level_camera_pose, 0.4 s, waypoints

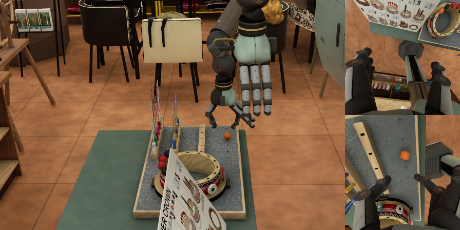R 145 835 1561, 1 100 0, 99 -1 -16, 50, tips 0 -35 145, 23 103 129, 0 33 146, -23 102 129. L 155 468 1013, 0 100 0, -5 0 100, 126, tips 0 76 145, 23 -74 147, 0 -74 147, -23 -74 147. Base. Camera 1727, -2 45 89, 100 5 0
R536709640501600500599499484050t500500500i500500500m500500500r500500500 L539617503500600500495500600126t500500500i500500500m500500500r500500500 B500500500

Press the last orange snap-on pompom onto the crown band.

R540715649501600500600499492051i500499500r500499500
